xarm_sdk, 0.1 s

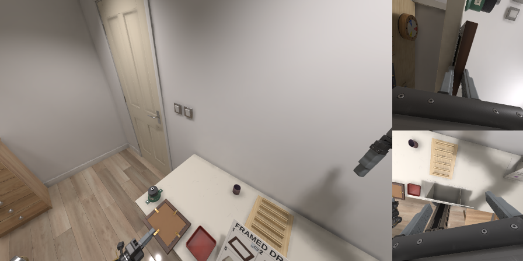R 452 -380 564, 0 0 -100, 0 -100 0, 110. L 365 312 13, 90 -43 -1, 1 -1 100, 16. Base. Head 14 32. Camera 137 22 820, 82 21 -53, 25 -97 0
right.set_servo_cartesian([452.4, -379.7, 563.8, -180.0, 0.0, 0.0])
right.set_gripper_position(850)
left.set_servo_cartesian([365.3, 312.2, 13.3, 90.7, -0.1, 64.4])
left.set_gripper_position(125)
base.move(0.0, 0.0, 0.0)
head.move(14.3, 32.1)

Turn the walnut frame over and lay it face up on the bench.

right.set_servo_cartesian([452.1, -379.6, 564.0, -180.0, 0.0, 0.0])
left.set_servo_cartesian([365.6, 311.3, 39.0, 90.1, 0.0, 64.2])
left.set_gripper_position(1)
base.move(0.1, 0.0, 0.0)
